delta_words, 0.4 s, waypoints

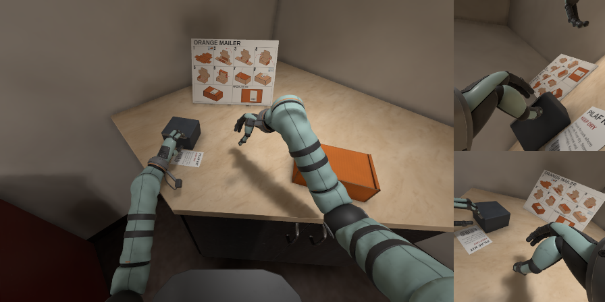R 41 400 428, -44 90 -3, -14 -3 99, 49, tips 12 8 105, 17 70 105, 3 70 105. L -168 456 457, 24 50 83, -14 86 -48, 30, tips 12 -18 104, 17 -60 105, 3 -61 105. Base. Head 0 45. Camera 533, 0 74 67, 100 0 0

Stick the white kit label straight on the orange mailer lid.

R left 80 down 30 away 20 tipnear 5 cw 5 tipleft 6 open 1t500500500i500500500m500500500 L tipaway 0 open 1t500500500i501500500m500499500 B500500500
